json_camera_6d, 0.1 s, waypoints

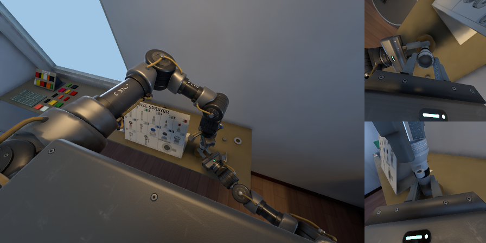R 113 163 727, -54 -57 62, 83 -45 32, 25. L 116 121 662, 0 58 81, -21 -80 57, 41. Camera 1602, 0 -58 -81
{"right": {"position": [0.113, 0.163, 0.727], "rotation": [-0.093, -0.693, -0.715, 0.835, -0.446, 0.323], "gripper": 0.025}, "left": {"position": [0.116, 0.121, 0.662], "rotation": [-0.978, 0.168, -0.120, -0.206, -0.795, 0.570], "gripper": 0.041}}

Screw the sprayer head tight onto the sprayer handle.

{"right": {"position": [0.113, 0.162, 0.727], "rotation": [-0.098, -0.693, -0.714, 0.838, -0.444, 0.317], "gripper": 0.000}, "left": {"position": [0.116, 0.120, 0.661], "rotation": [-0.981, 0.162, -0.106, -0.193, -0.799, 0.570], "gripper": 0.031}}
